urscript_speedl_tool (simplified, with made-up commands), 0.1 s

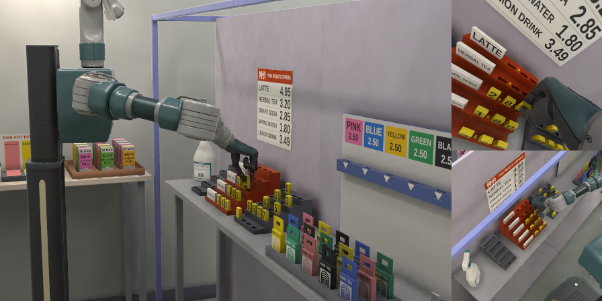R 69 407 2014, 13 99 3, 95 -14 28, 0, tips 15 36 124, 16 56 126, 7 45 63, -10 42 56, -22 42 51. Base. Camera 519, 0 16 99, 100 0 0

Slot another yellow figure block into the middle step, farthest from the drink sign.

speedl(in_tool([0.005, 0.025, 0.032, 0.00, 0.00, 0.00]), a=5)
rq_move(254)
set_thumb([0.000, 0.000, 0.000])
set_index([0.000, 0.000, 0.000])
set_middle([0.000, 0.000, 0.000])
set_ring([0.000, 0.000, 0.000])
set_little([0.000, 0.000, 0.000])
set_base([0.000, 0.000, 0.00])
